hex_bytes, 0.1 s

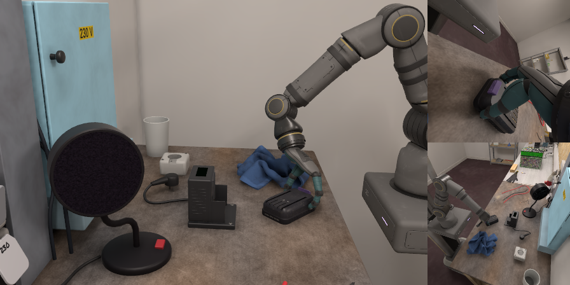R 205 422 873, -20 97 -17, 64 0 -77, 67, tips 12 -4 104, 18 75 106, 3 76 105. Camera 447, 0 31 95, 100 -1 0

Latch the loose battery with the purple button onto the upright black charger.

8057FD7F08008008005AA800800800800800800800800800
